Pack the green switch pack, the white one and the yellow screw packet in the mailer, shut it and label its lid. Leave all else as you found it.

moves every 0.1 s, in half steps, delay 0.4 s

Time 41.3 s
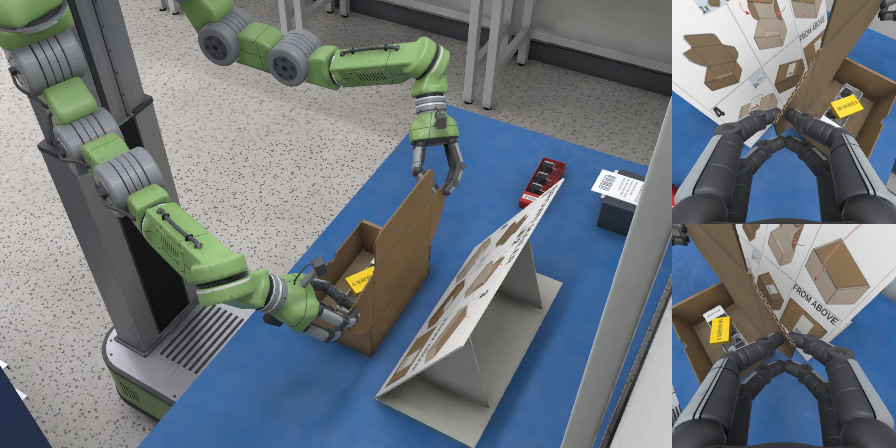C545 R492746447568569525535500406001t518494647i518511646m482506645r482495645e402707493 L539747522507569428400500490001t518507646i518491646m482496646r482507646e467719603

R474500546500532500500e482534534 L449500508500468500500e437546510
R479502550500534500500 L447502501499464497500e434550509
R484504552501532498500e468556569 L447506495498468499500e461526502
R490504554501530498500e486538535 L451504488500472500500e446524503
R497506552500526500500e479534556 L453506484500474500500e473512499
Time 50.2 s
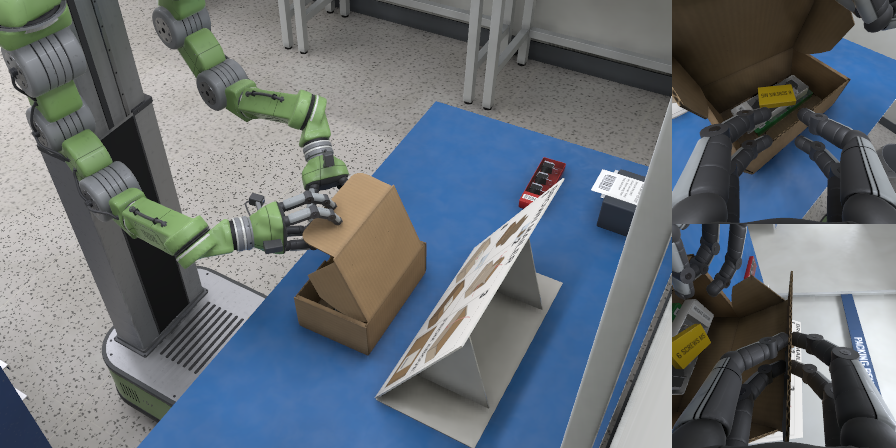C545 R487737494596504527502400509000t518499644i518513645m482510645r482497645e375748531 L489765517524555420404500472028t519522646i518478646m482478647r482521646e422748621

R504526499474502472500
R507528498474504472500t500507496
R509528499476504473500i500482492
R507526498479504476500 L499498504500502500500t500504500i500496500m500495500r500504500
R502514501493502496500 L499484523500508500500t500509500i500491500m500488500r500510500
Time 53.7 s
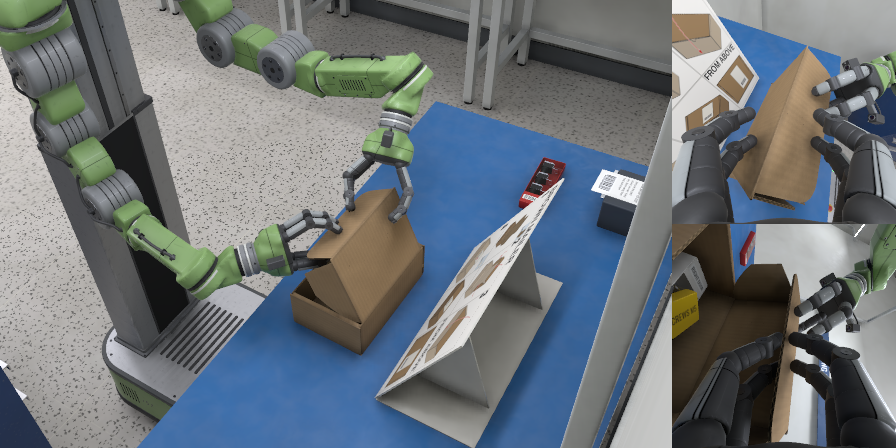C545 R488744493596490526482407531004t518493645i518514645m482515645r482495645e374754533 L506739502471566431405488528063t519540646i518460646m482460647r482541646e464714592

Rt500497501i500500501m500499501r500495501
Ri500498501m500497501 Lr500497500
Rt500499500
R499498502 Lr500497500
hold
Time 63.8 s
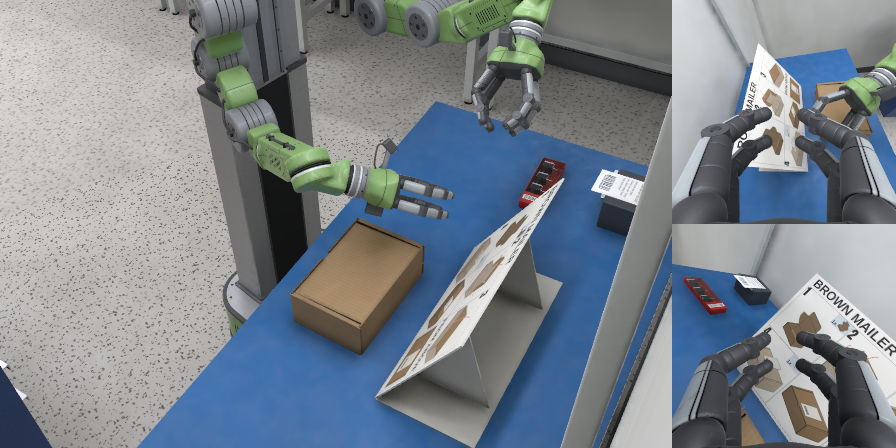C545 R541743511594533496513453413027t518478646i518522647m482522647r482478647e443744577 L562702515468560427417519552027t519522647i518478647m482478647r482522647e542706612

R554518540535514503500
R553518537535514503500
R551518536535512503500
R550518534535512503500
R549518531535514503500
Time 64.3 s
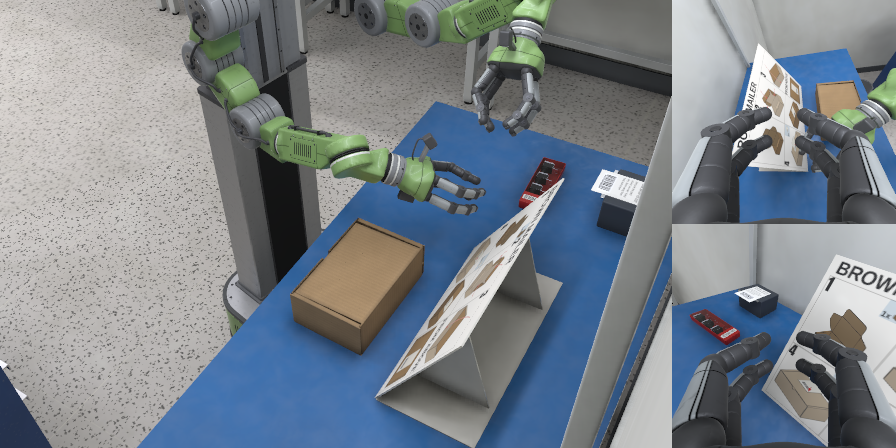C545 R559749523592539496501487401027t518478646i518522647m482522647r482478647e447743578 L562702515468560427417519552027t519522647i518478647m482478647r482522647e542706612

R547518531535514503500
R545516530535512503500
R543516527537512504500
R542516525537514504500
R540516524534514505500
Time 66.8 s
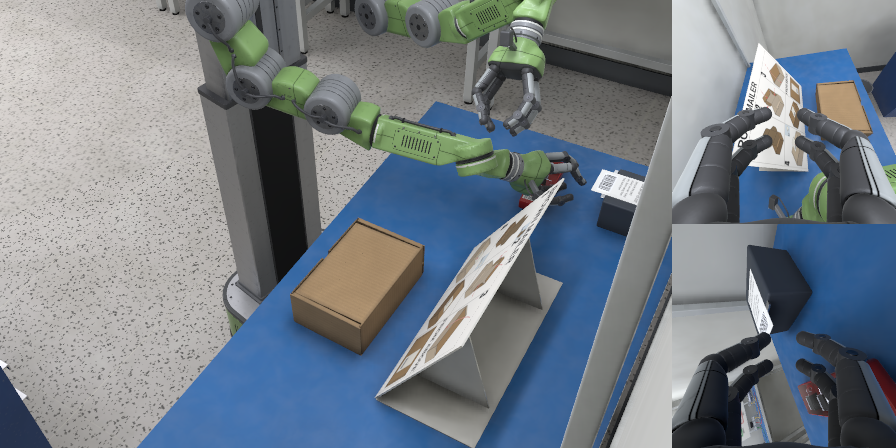C545 R612773552587547517454588492027t518478646i518522647m482522647r482478647e487727570 L562702515468560427417519552027t519522647i518478647m482478647r482522647e542706612

R496498501
hold
hold
hold
R516498508500502500500
R538498513500504500500
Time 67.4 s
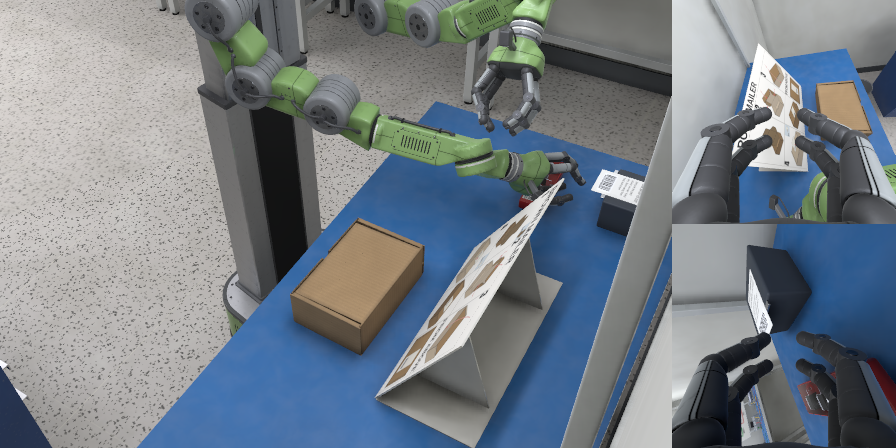C545 R611773552587547516454588491027t518478646i518522647m482522647r482478647e486728570 L562702515468560427417519552027t519522647i518478647m482478647r482522647e542706612

R542496512498504499500
R537498510t500502500i500497500m500496500r500504500
R533498509t500505500i500495500m500494500r500506500
R529496508i500495500
R516496503t500504501i500495500m500494500r500506500
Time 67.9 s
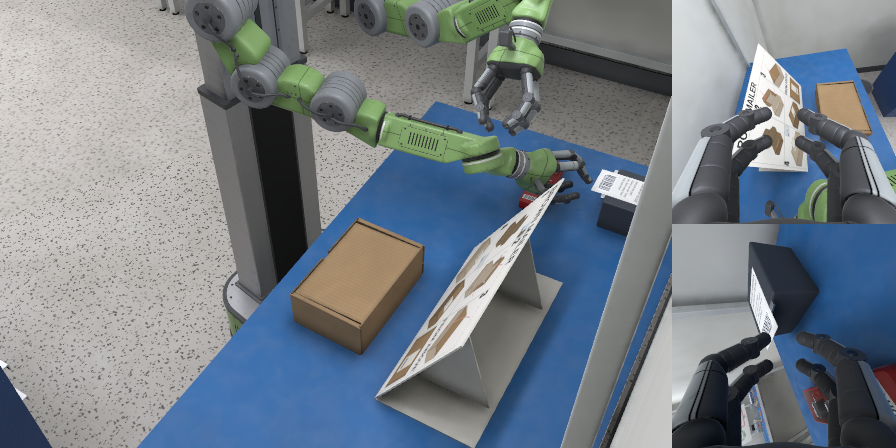C545 R618772553587547515454588492027t518478646i518522647m482522647r482478647e492725570 L562702515468560427417519552027t519522647i518478647m482478647r482522647e542706612

Rt500504501i500495500m500494500r500506500
Rt500505500i500495500m500494500r500506500
R496498501t500506500i500495500m500494500r500506500
Rt500506500i500494500m500494500r500506500
Rt500506500i500494500m500493500r500506500
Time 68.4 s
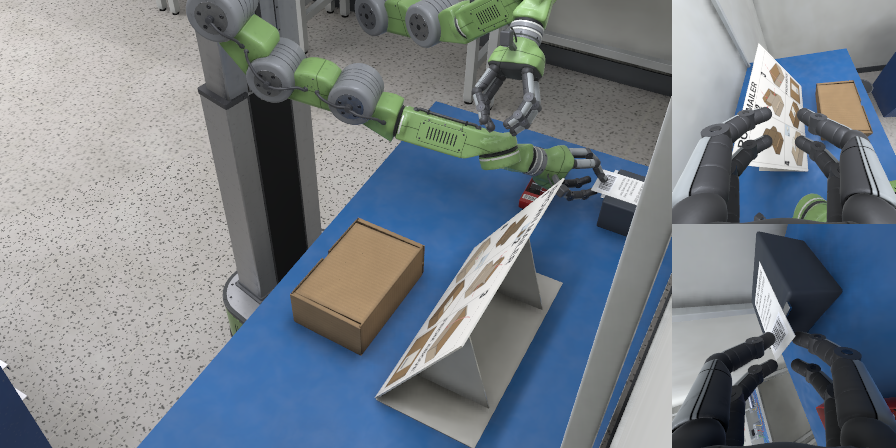C545 R625773554587547514454588492013t518485647i518515647m482513647r482487647e499721569 L562702515468560427417519552027t519522647i518478647m482478647r482522647e542706613

Rt500506499i500494499m500495499r500505499
Rt500502499i500498499r500503499
Rt500505497i500494497m500493496r500507496
Rt500506497i500492496m500491495r500510495
Rt500507497i500492496m500490495
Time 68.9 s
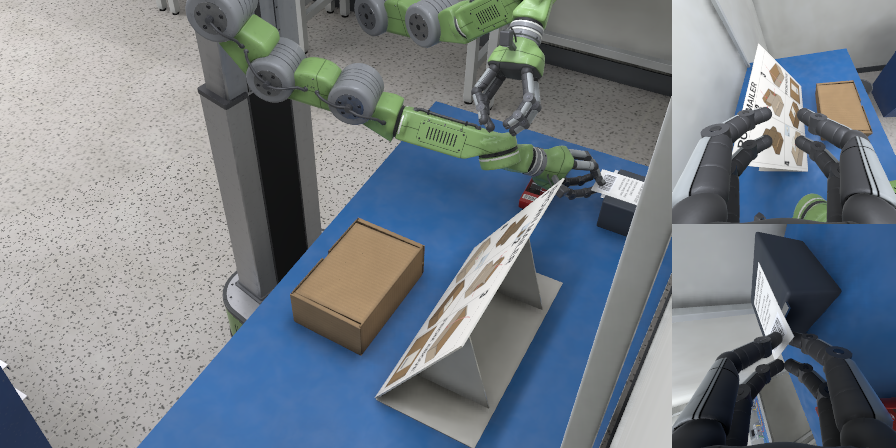C545 R625773554587547514454588492000t518492647i518508647m482507648r482493647e499721569 L562702515468560427417519552027t519522647i518478647m482478647r482522647e542706612

hold
Rm500491496
hold
R496490501
R498476499
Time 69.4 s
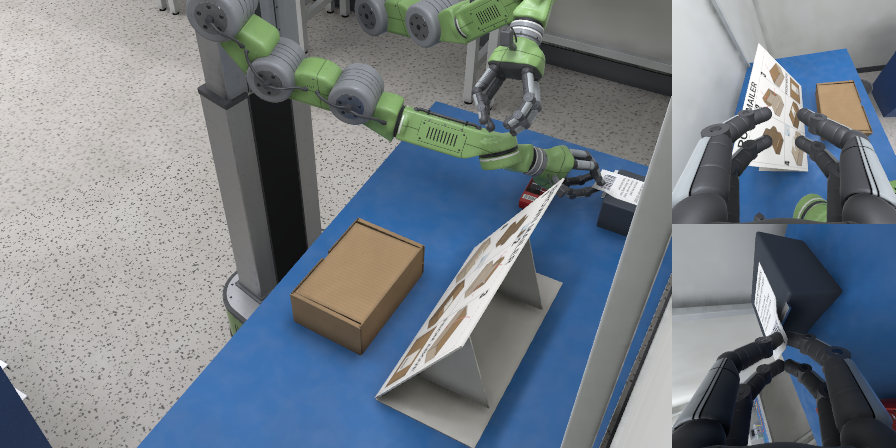C545 R625773554587547514454588492000t518493646i518507646m482506646r482494646e499721569 L562702515468560427417519552027t519522647i518478647m482478647r482522647e542706613

R498464499i500493497
R498460499
R496450499
R496434501
R495422502
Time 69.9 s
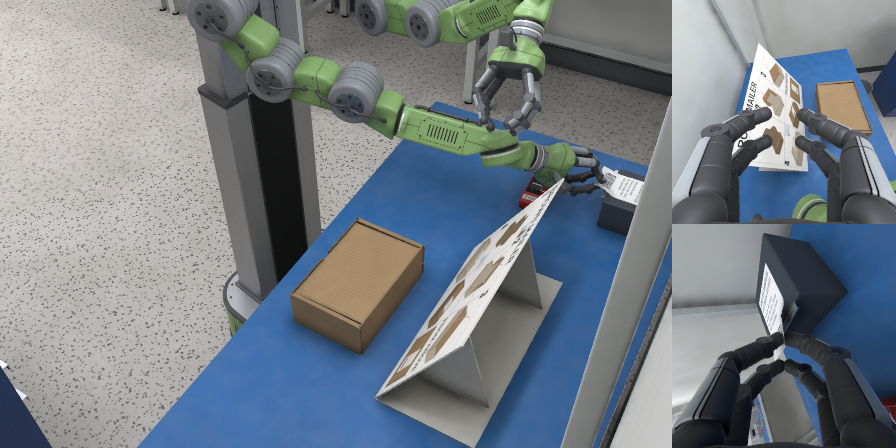C545 R625769554587547514454588492000t518494646i518506646m482506647r482494646e499719569 L562702515468560427417519552027t519522647i518478647m482478647r482522647e542706613

R494418504
R494434504
R495466502
hold
hold
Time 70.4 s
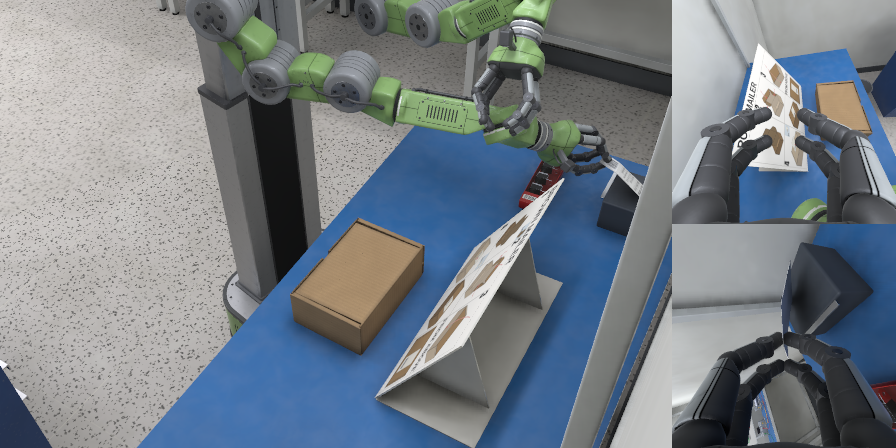C545 R625750554587547514454588492000t518494646i518506646m482506647r482494646e497712570 L562702515468560427417519552027t519522647i518478647m482478647r482522647e542706612

hold
R473500531501484498500
R446502560503468497500
R434504570503462497500
R435500573501460496500
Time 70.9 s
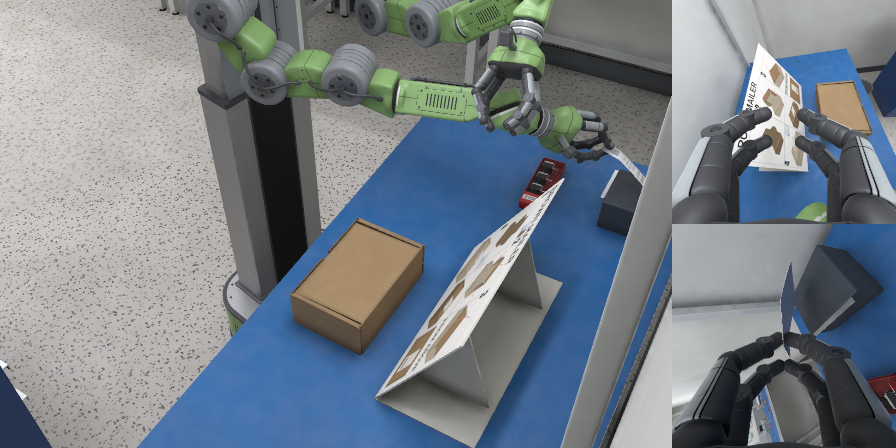C545 R624748554587547514454588492000t518494646i518506646m482506647r482494646e496710570 L562702515468560427417519552027t519522647i518478647m482478647r482522647e542706612

R436502571501460496500
R431504567503460497500
R418504555503462499500
R405500537503466499500
R395496504503478499500
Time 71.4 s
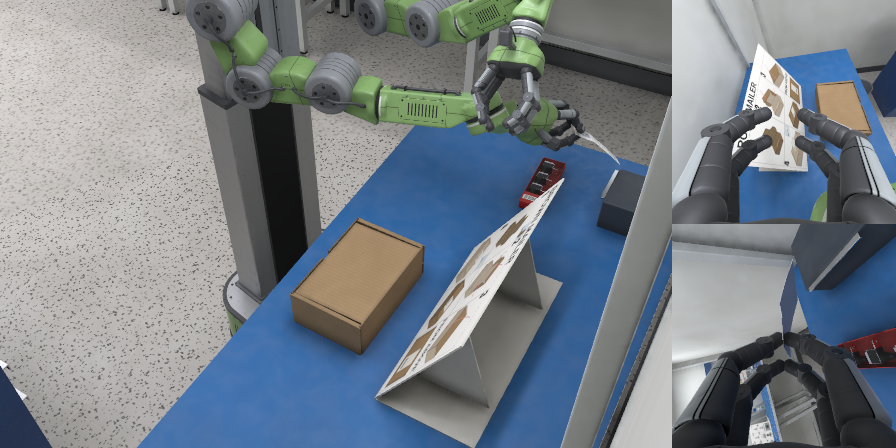C545 R607748574578544544461590478000t518494646i518506646m482506647r482494646e486717572 L562702515468560427417519552027t519522647i518478647m482478647r482522647e542706612

R395494475
R400494451501498498500
R410494436501506498500
R416494425502512501500
R421492422502514501500
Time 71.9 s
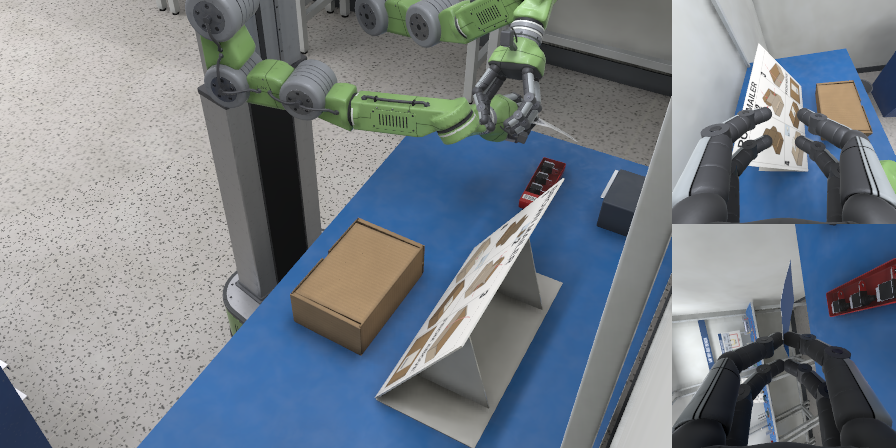C545 R585748578569543558467590473000t518494646i518506646m482506647r482494646e471721574 L562702515468560427417519552027t519522647i518478647m482478647r482522647e542706612

R423492421500514500500
R423492421500516500500
R421492420500516500500
R421492420500516500500
R423492421500516500500
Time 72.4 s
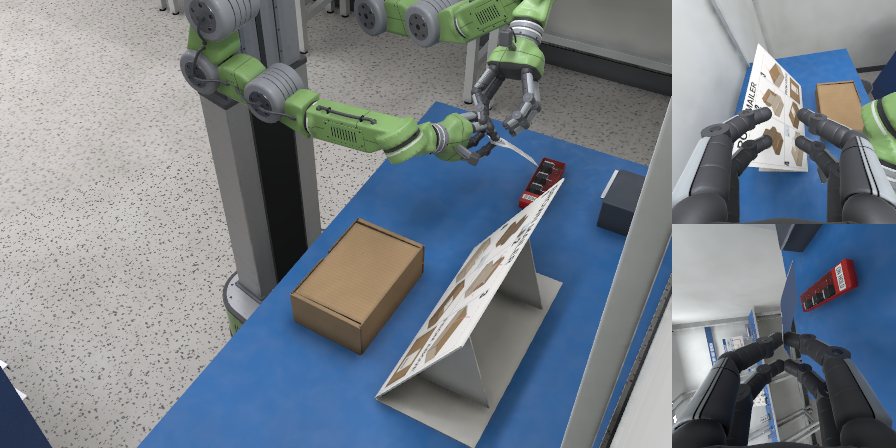C545 R563747558575542551465591477000t518494646i518506646m482506647r482494646e455722575 L562702515468560427417519552027t519522647i518478647m482478647r482522647e542706612

R423492421500516500500
R423494421499516502500
R423494421499516502500
R423492421500516500500
R428492427500516500500
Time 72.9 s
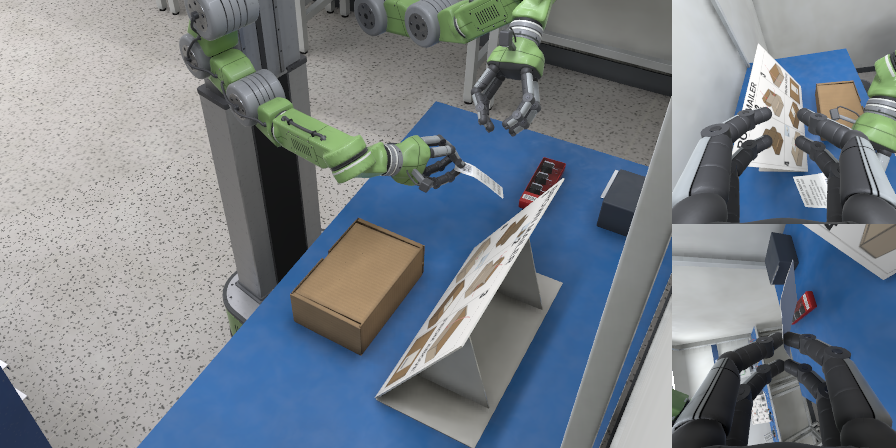C545 R543744536582542539462591482000t518494646i518506646m482506647r482494646e446725575 L562702515468560427417519552027t519522647i518478647m482478647r482522647e542706612

R454494455
R482496483500504500500
hold
hold
hold
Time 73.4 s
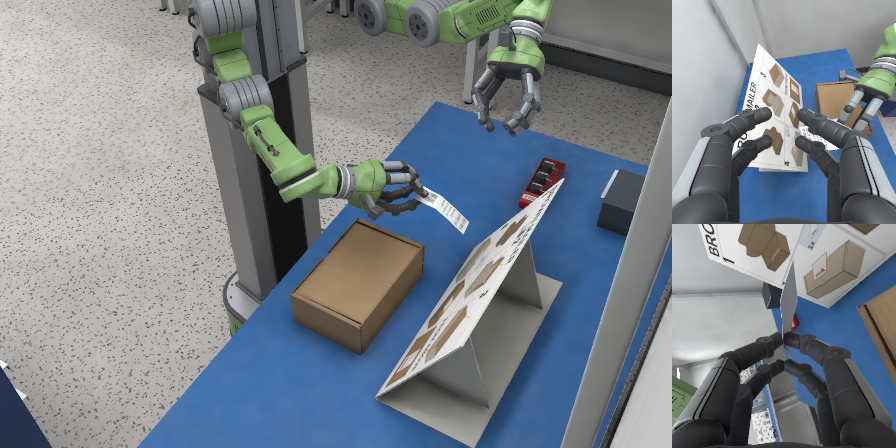C545 R525743517586542528460591487000t518494646i518506646m482506647r482494646e443725571 L561702515468560427417519552027t519522647i518478647m482478647r482522647e542706612

hold
R499500504
R501500504
hold
Re506550487
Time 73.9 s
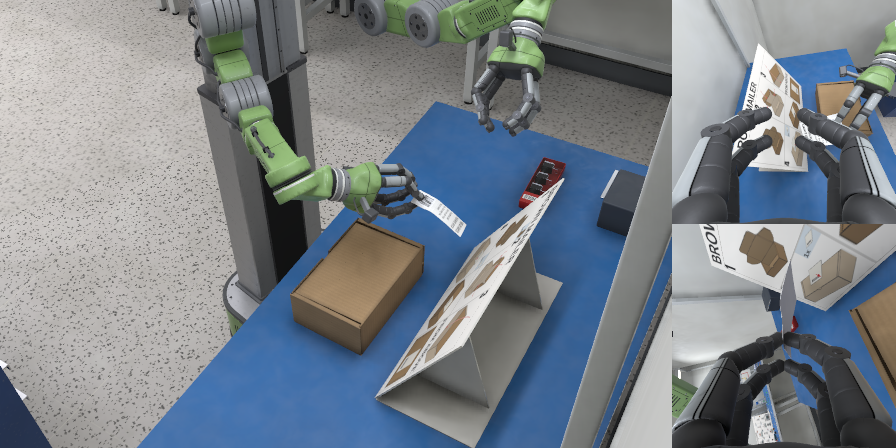C545 R525743516587542527460591488000t518494646i518506646m482506647r482494646e443725571 L562702515468560427417519552027t519522647i518478647m482478647r482522647e542706612

Ri500494498e506550487
Re506550487
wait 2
B498498495
B491491481
B481483463
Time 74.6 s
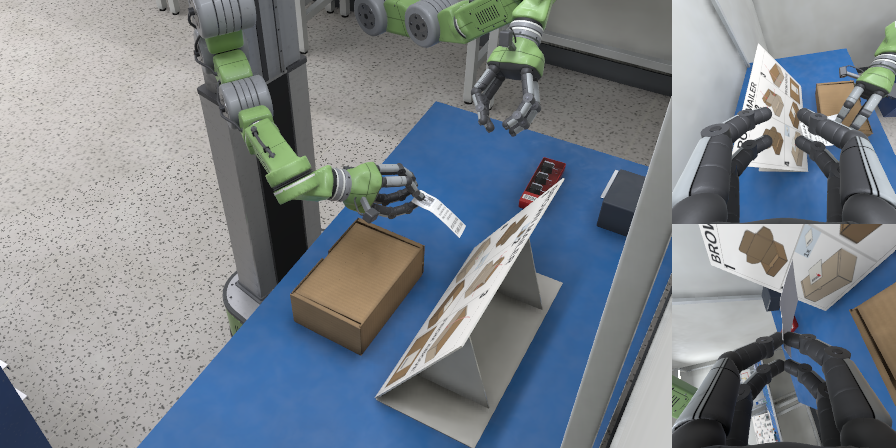C545 R525743517587542527460591488000t518494646i518506646m482506647r482494646e443725571 L562702515468560427417519552027t519522647i518478647m482478647r482522647e542706612

B473476449
B471474444
B474476449
B480482462
B490491481
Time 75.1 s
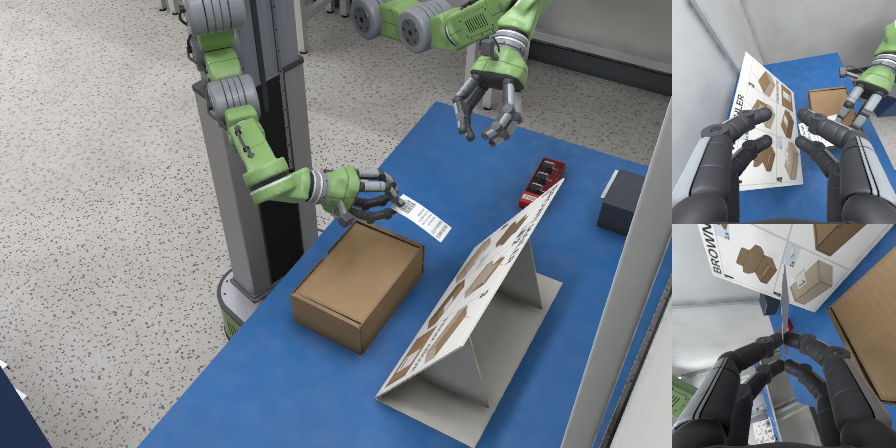C545 R506743511588543519458590491000t518494646i518506646m482506647r482494646e427725574 L542702506460559430422519560027t519522647i518478647m482478647r482522647e530706605

hold
hold
hold
hold
hold
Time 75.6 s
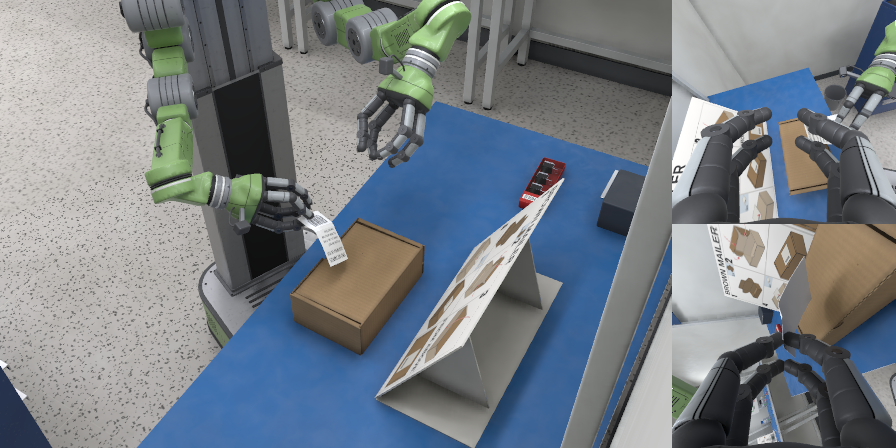C545 R476742507591541508459591496000t518494646i518506646m482506647r482494646e408725578 L511701498454560435430520568027t519522647i518478647m482478647r482522647e514706597

hold
R495498502500500500500
R504500501
hold
R506500500 L506504502t500498500i500502500m500502500r500498500
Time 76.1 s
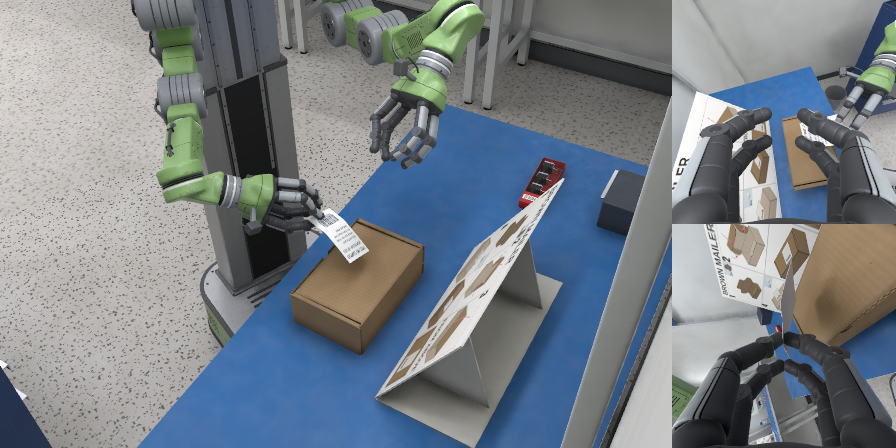C545 R477743507590542509458591496000t518494646i518506646m482506647r482494646e408725578 L512702498453560435430519568027t519522647i518478647m482478647r482522647e514706597

R520516477 L494534500501492503500t500495500i500505500m500505500r500495500
R540534452 L485576495505482504500i500505500
R534530457 L480602489508478507500t500495500i500505500m500505500r500495500
R515512480497500501500 L484606486508476507500t500495500i500505500m500505500r500495500
Re503524492 L487606489506476506500t500495500i500505500m500505500r500495500e485532514
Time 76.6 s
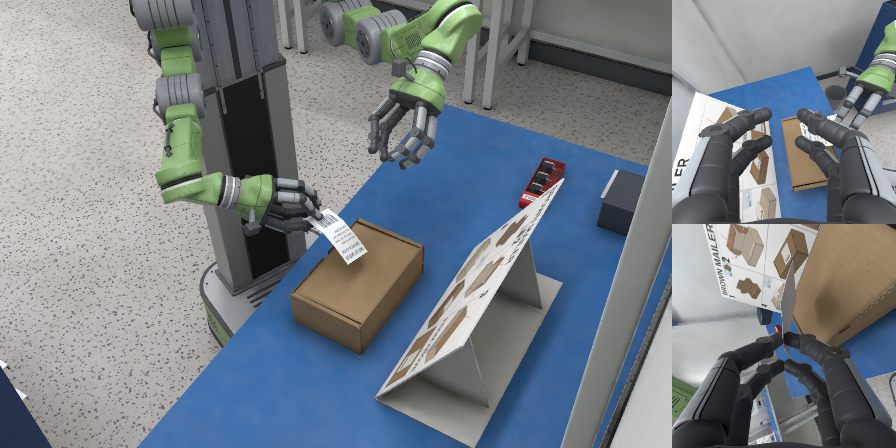C545 R480744505590542509458591496000t518494646i518506646m482506647r482494646e409725575 L513705498454560434428518567024t519520647i518480647m482480647r482520647e513708598

L485606493506476506500t500495500i500505500m500505500r500495500
L485606493506474506500t500495500i500505500m500505500r500495500
L486602491506476508500t500495500i500505500m500505500r500495500
L490570492502484505500t500495500i500505500m500505500r500495500
Lt500495500i500506500m500505500r500495500
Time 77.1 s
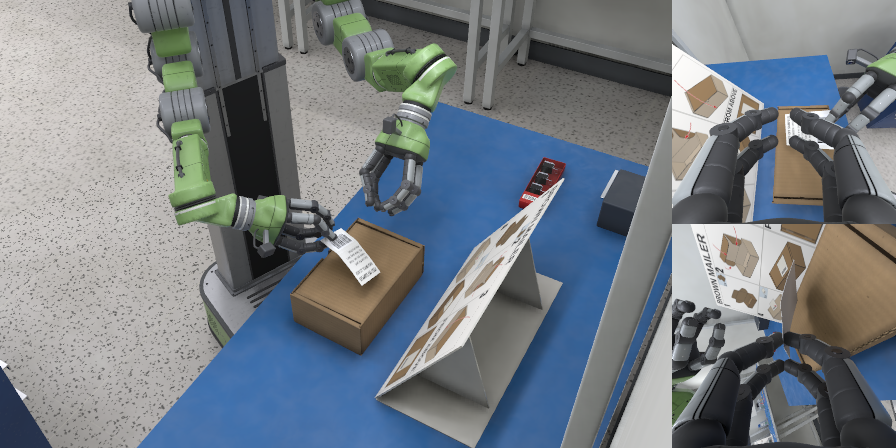C545 R484749499590543509458590495000t518494646i518506646m482506647r482494646e411729569 L509733493465562430414509551009t519512647i518487647m482487647r482513647e505722605

L499502502500498500500t500499500i500503499m500503499r500497499
Lt500494497i500510496m500510496r500491496
Lt500495498i500507497m500507497r500494497
Lm500506498r500494498
Lt500496499
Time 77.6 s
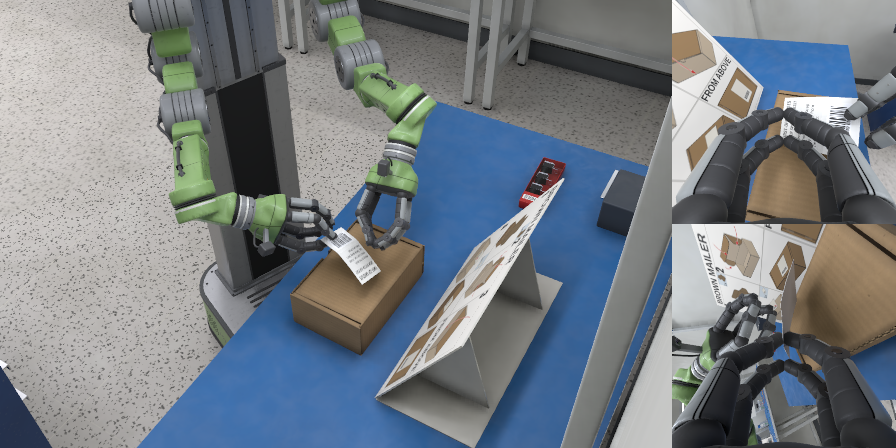C545 R484749499590543509458590495000t518494646i518506646m482506647r482494646e411729569 L507748491471563428408504540000t519507647i518493647m482493647r482507647e502729608

R497500501 L499496502
Lm500505498r500495498
R499498504
Lt500497498i500505498
hold
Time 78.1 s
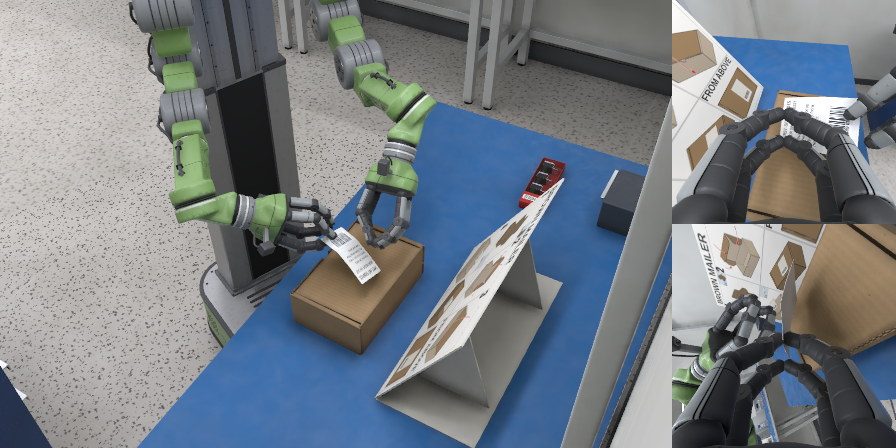C545 R484749499590543509458590495000t518494646i518506646m482506647r482494646e411729569 L507748492471563428408504540000t519506647i518493647m482494647r482506647e502729608

R501504504 L498506499
R501520504 L491524490
R499532504 L482538483
R499536504503500499500 L479544480501498498500
R498538506t500504498i500497499m500494498r500506498 L483542482
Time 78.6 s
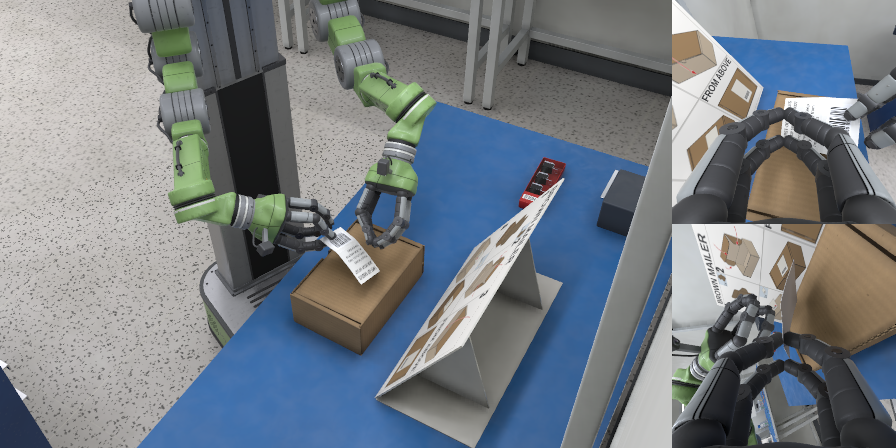C545 R484749499590543509458590495000t518494646i518506646m482506647r482494646e411729569 L507748491471563428409504540000t519506646i518493647m482494647r482506647e502729608

R500536506500498500500t500501500i500499500m500499500r500501500 L489534490m500504498r500496498
R500530506t500499500i500501500m500501500r500499500 L494526498
R500514506t500498500i500502500m500501500r500499500 L498522499
Rt500498500i500503500m500502500r500498500 L498522499t500497499
Rt500497500i500503500m500503500r500497500 L499520502i500504498m500504498
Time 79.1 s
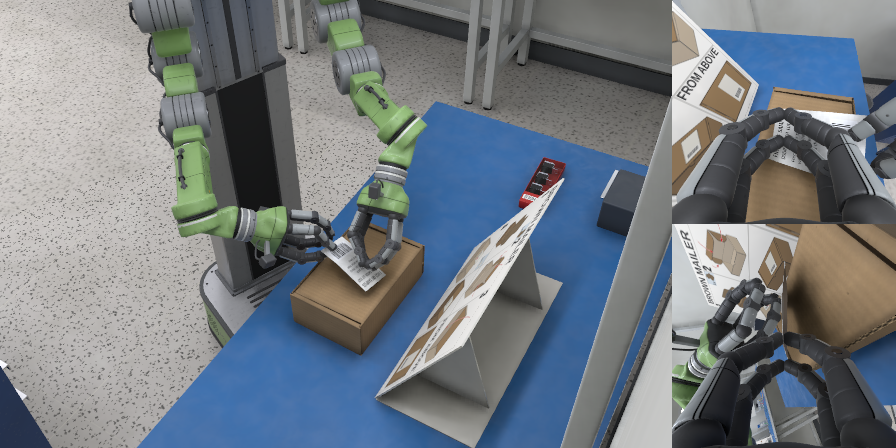C545 R484759500590542510458591496000t518494646i518507646m482506647r482494647e411732569 L503759486472564428408505540000t519506646i518493647m482494647r482506647e500731605

Rt500493500i500509500m500508499r500492499 L499518502
Rt500488500i500516500m500513500r500487500 Lt500498498
R500500500t500488500i500518500m500513500r500487500
Ri500516500
Ri500511500 Li500504498r500497498
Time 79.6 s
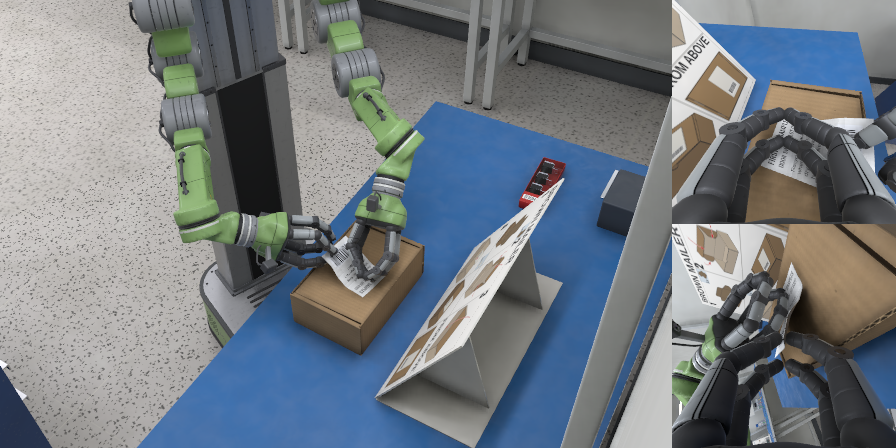C545 R484761500590542510458591496009t518488646i518513646m482512647r482488646e411733570 L502764486472563428408505539000t519506647i518493647m482494646r482506646e500733605

Lm500503498
R499500502
Ri500504500
Ri500503500 L501510504m500503499
R497500503i500502501 Lr500497499
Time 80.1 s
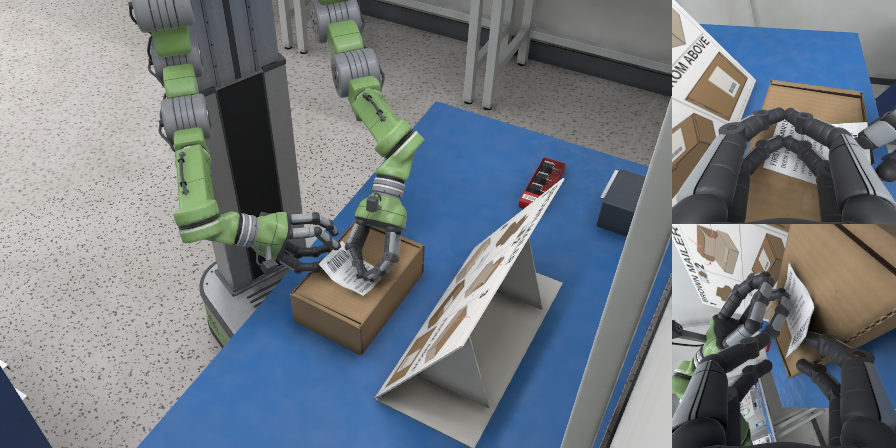C545 R484761500590542510458591496034t518478647i518528646m482523647r482477647e411733569 L502764485472563428408505539000t519507646i518494646m482494646r482507646e500733605

R494500504i500502501 L501512504
R492498504i500501501
R495498502
R495498502i500500501
R492498504i500499500
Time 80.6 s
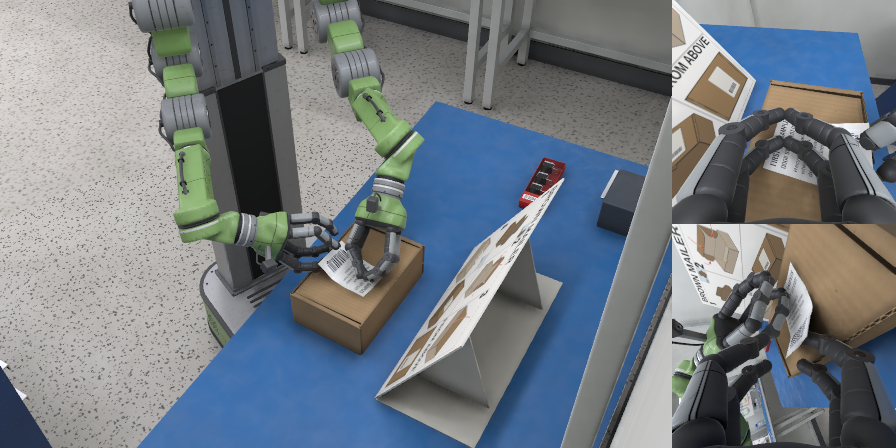C545 R483761501590542510458591495033t518477647i518527646m482523647r482477647e411733570 L502764485472563428408505539000t519507646i518494646m482494645r482507645e500733605

R490496505
R487496506i500498499
R483494507i500497498
R478492507i500496498 Lm500502499
R477492507
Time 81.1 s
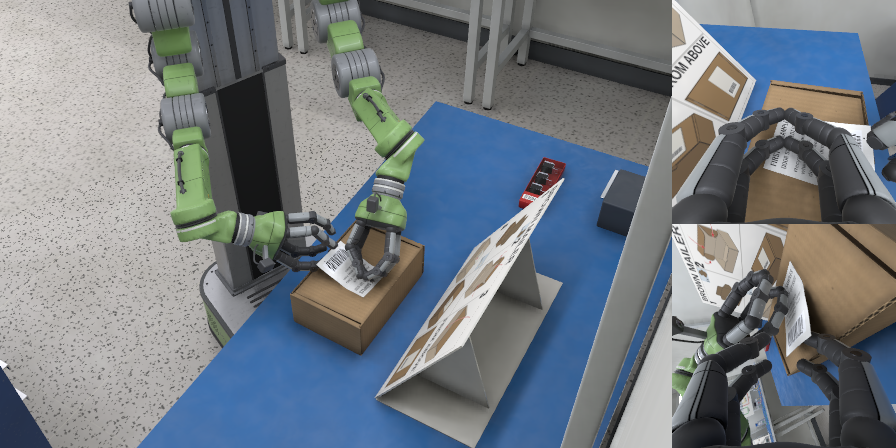C545 R482760501590542510458591495034t518477647i518528648m482523647r482477647e410733570 L502764485472563428408505539000t519507646i518494646m482494645r482507645e500733605

R479494506i500496498 Li500503498
R488496504i500496498
Ri500497498
Lt500498499i500503499
hold
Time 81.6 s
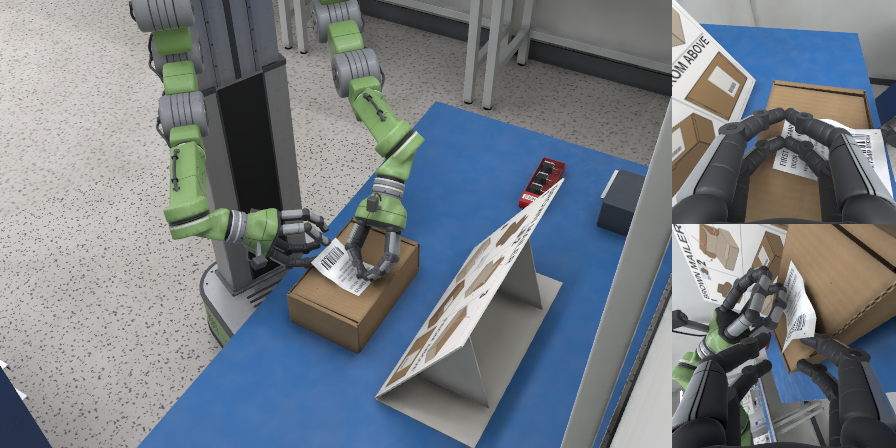C545 R478760502590542510458591495031t518477647i518525647m482523647r482477647e409733572 L502764486472563428408505539000t519507646i518494646m482494645r482506645e500733605

Lr500498500
L502510505
Ri500501501 L507504511
R502498501 L511498517
R507496498 L514492520
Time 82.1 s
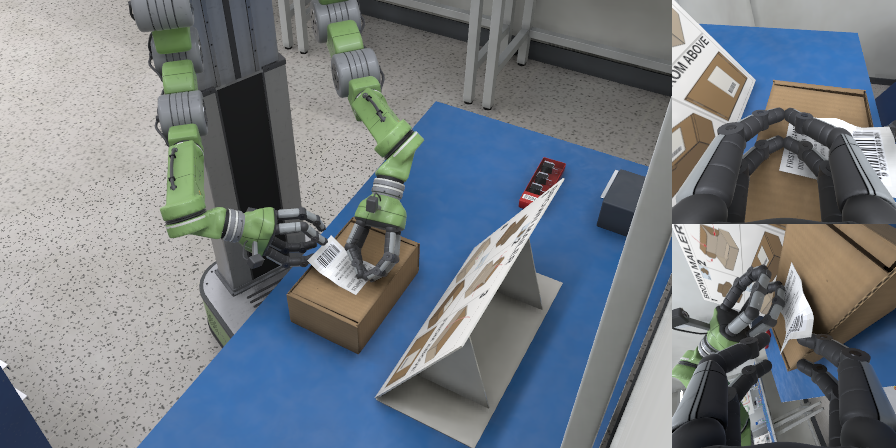C545 R478759502590542510458591496029t518477647i518522645m482523647r482477647e409733572 L502764486472563428408505539000t519507646i518493646m482493645r482506645e500733605

R514496496i500501501 L513490519
R515496494 L507490511
R515498494
R515496494i500501500 Lr500497499
R512496496 Li500504499
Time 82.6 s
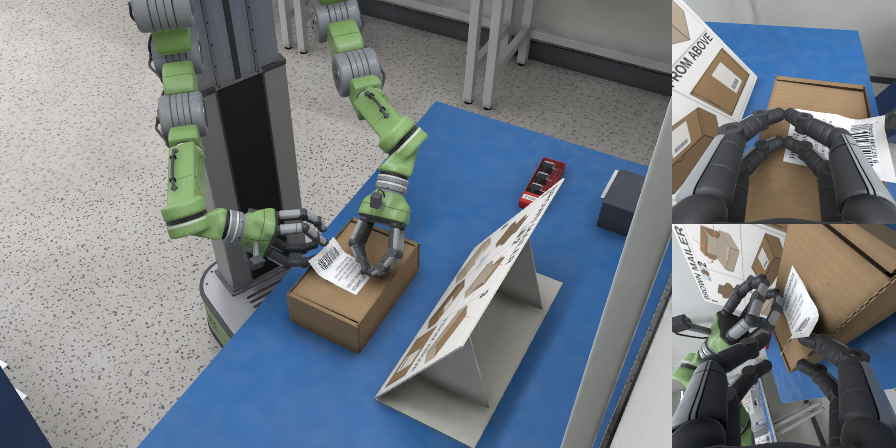C545 R479759501590542510458591496029t518477647i518523646m482523647r482477647e409733571 L505764488473564428408505539000t519507646i518493646m482493645r482507646e500733607

hold
hold
Lt500497499
hold
hold
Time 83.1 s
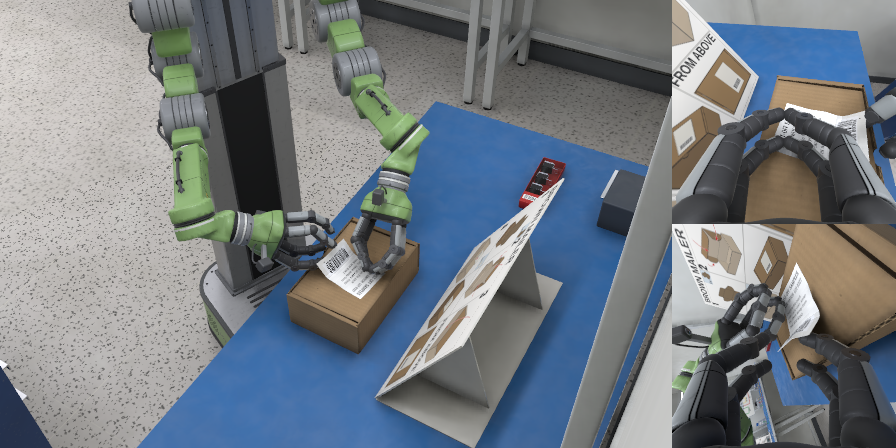C545 R482759499590542510458591496031t518477647i518525647m482523647r482477647e411732569 L505763489472564428408505539000t519507646i518494646m482493645r482507646e500733607

hold
Ri500499500 L495506502
L490512503
L493514502
R499498502 L497516503r500497499
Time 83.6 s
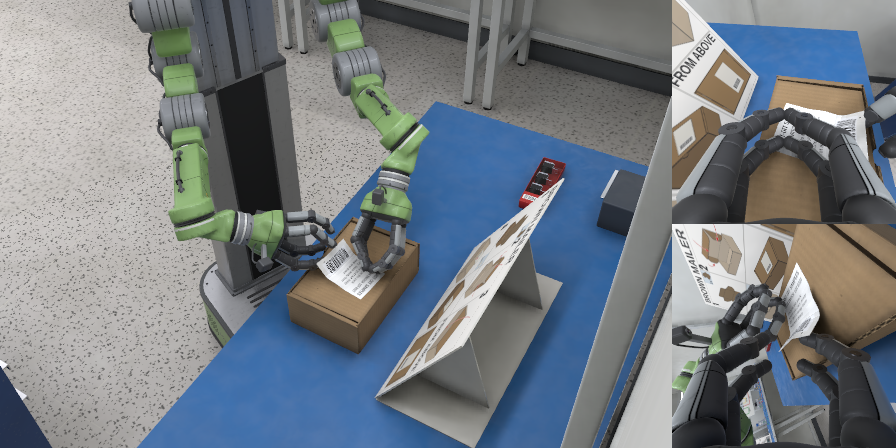C545 R482759499590542510458591496031t518477647i518525647m482523647r482477647e411732569 L505763489472564428408505539000t519507646i518494646m482493645r482507646e500733607

R498500499 L499516504t500498499
R496500494
R496500494 L499516502m500504499
R496500494
Ri500501500
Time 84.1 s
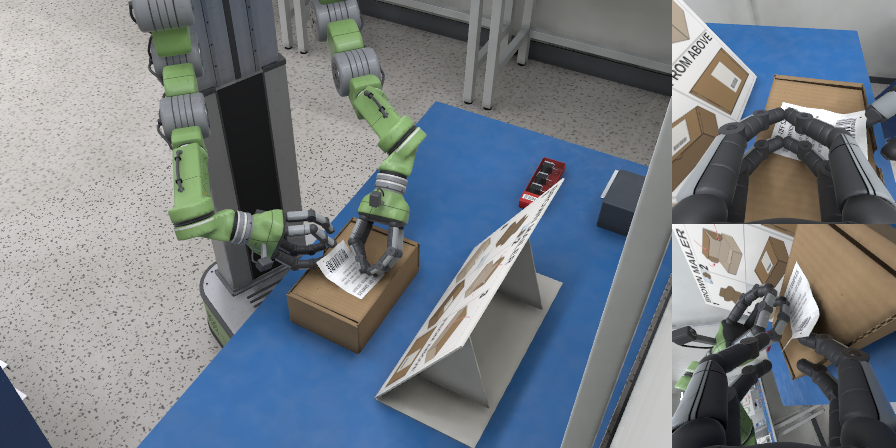C545 R482758500590542510458591496030t518477647i518524647m482523647r482477647e411732569 L503764489473563427408505539000t519507646i518494646m482493645r482506645e500734608

hold
hold
hold
Ri500501500
R500500500 Lm500503499
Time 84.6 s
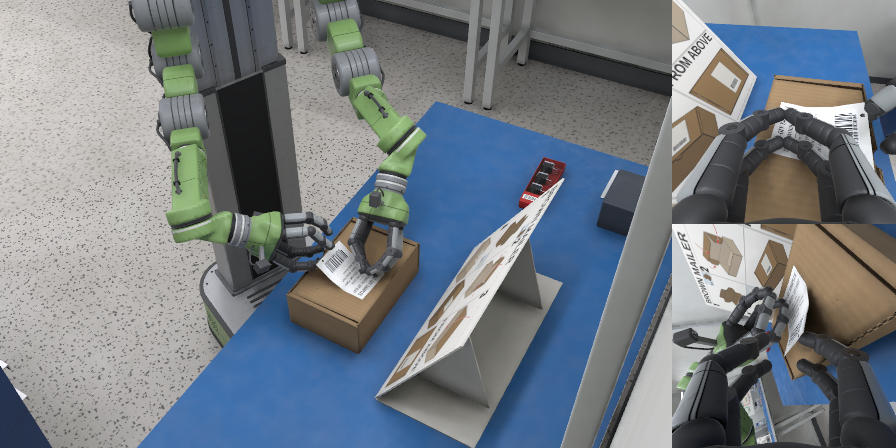C545 R481758498590542510458591496030t518477647i518524647m482523647r482477647e410732568 L503764489473563427408505539000t519507646i518494646m482493645r482506645e500734608

R501500498 Lr500498499
hold
R499500497
R498500499 Lr500498500
hold
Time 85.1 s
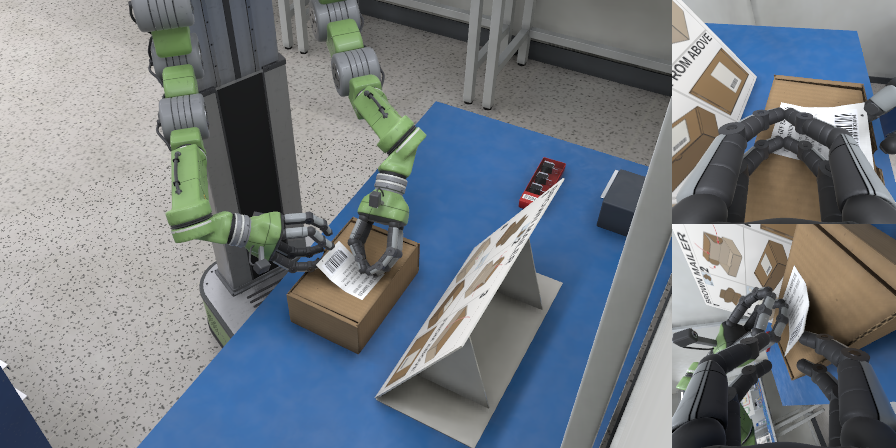C545 R481759498590542510458591496030t518477647i518524647m482523647r482477647e411732568 L503764489473563427408505539000t519507646i518494646m482493645r482506645e500734608

L499514504
L501502504
L499490502
Ri500499500 L496486494
L488484485
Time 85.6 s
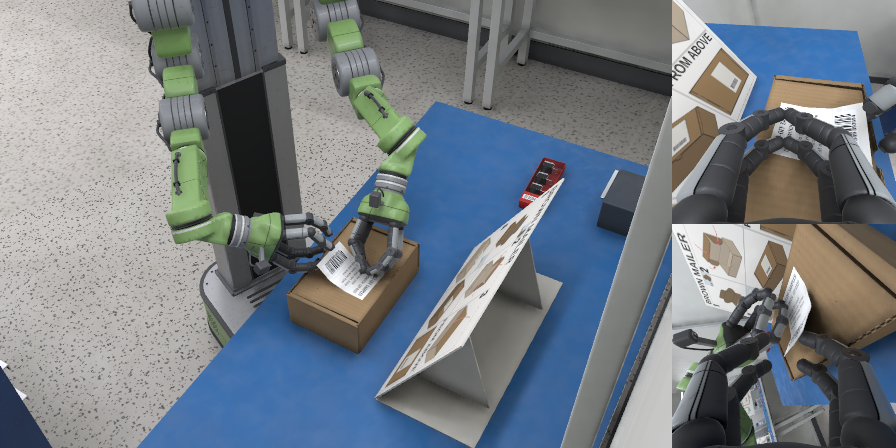C545 R481759498590542510458591496031t518477647i518524647m482523647r482477647e411732567 L503764489473563428408505539000t519507646i518494646m482493645r482506645e500734608

L479490474
Ri500499500 L476496466
L481508475
L490518486
L497520497r500497499
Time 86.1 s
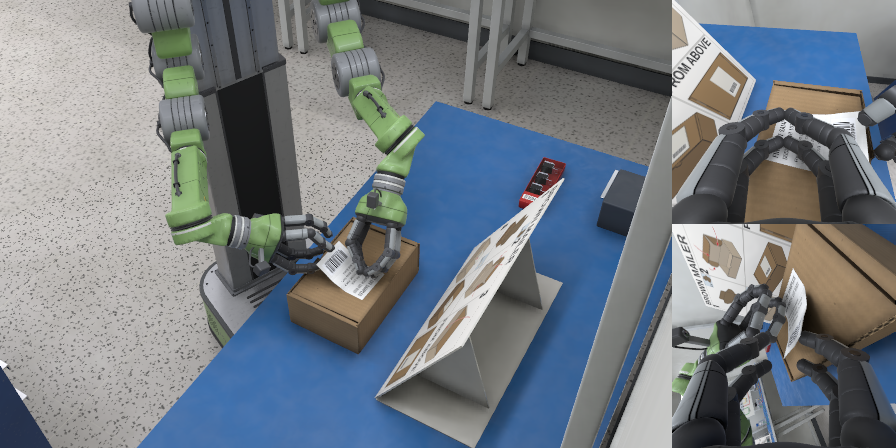C545 R481759498590542510458591496030t518477647i518524647m482523647r482477647e410732568 L501762485472564428408505539000t519507646i518494646m482493645r482506646e499732604

L499518502
L501520504
L501518504t500497499
L501504504
L502490505
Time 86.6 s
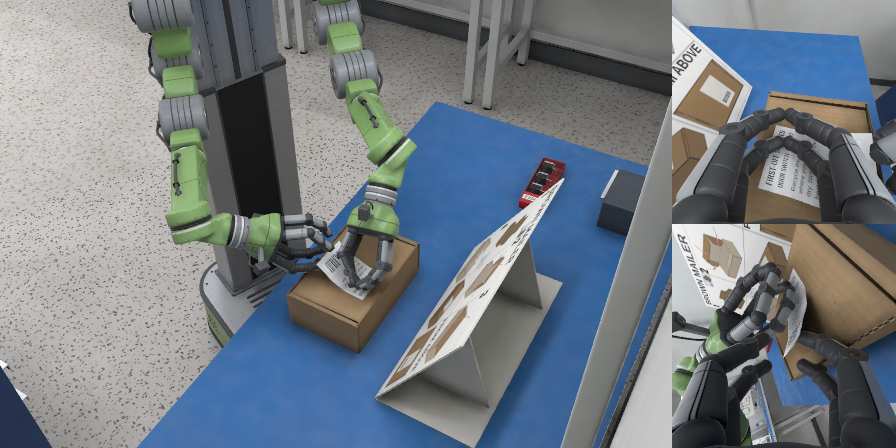C545 R481759498590542510458591496029t518477647i518523647m482523647r482477647e410732568 L498764480472563428408505539000t519507646i518494646m482493645r482506645e499731601

L504486512
L508484520
L511494525
L513504523
L510514514m500504499
